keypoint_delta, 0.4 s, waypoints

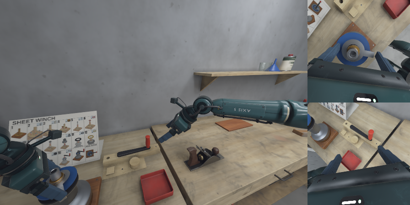R 56 292 410, -61 75 25, 39 0 92, 110. L -311 350 228, 22 94 25, 74 0 -67, 107. Base. Head -18 19. Camera 541, 0 33 94, 100 0 0

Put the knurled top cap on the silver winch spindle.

L508456492505498504505499504 B500500500
